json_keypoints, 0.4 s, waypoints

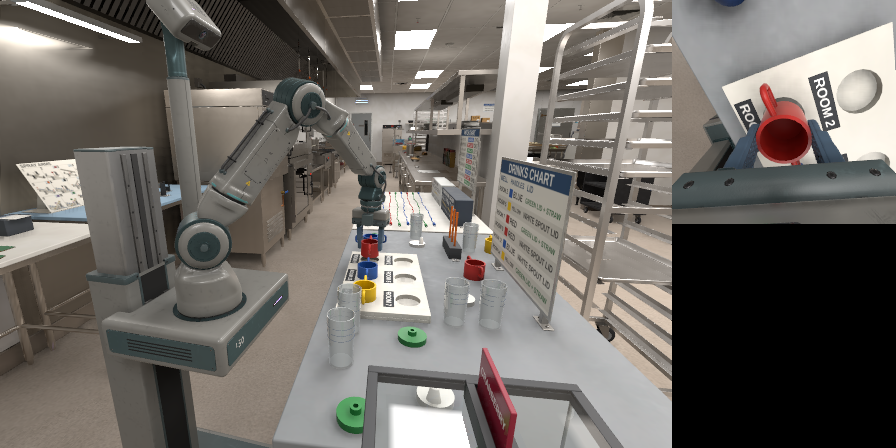R 376 407 67, 0 0 -100, 99 -15 0, 56. Base. Camera 537 -639 422, -25 93 -26, 97 25 0
{"arm": {"points": [376.0, 406.8, 186.9, 338.1, 412.4, 67.1, 412.9, 401.4, 66.8]}, "base": [0.0, 0.0, 0.000]}

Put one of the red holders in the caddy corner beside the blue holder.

{"arm": {"points": [376.8, 407.0, 175.3, 339.4, 412.5, 55.7, 411.8, 401.9, 55.0]}}
